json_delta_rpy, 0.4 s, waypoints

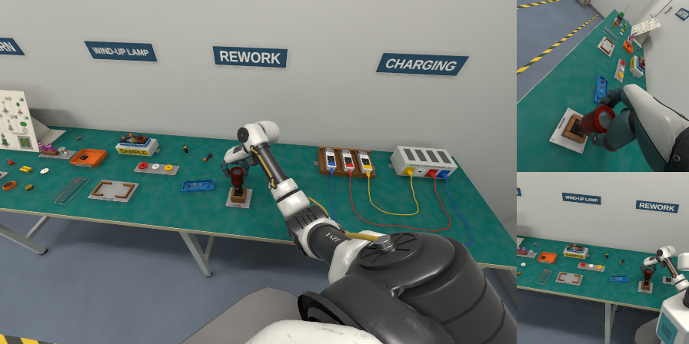R 551 -276 157, 0 0 -100, 70 72 0, 42, tips 15 16 124, 25 73 125, 6 74 125, -10 41 62, -21 39 56. Base. Head -34 47. Camera 58 -49 758, 56 -37 -74, -55 -83 0

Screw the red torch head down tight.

{"arm": {"position": {"x": 0.4, "y": -0.5, "z": -0.5}, "rotation": {"roll": 0.2, "pitch": 0.2, "yaw": -51.6}, "grip": 0.29, "thumb": {"thumb_x": 4.0, "thumb_y": 35.9, "thumb_z": -10.9}, "index": {"index_x": -3.6, "index_y": -19.8, "index_z": -4.9}, "middle": {"middle_x": -0.8, "middle_y": -21.0, "middle_z": -7.0}, "ring": {"ring_x": 0.1, "ring_y": 0.5, "ring_z": -4.2}, "little": {"little_x": 0.1, "little_y": 0.3, "little_z": -3.0}}, "base": {"forward": -0.1, "left": -0.2, "turn_left": 0.0}}
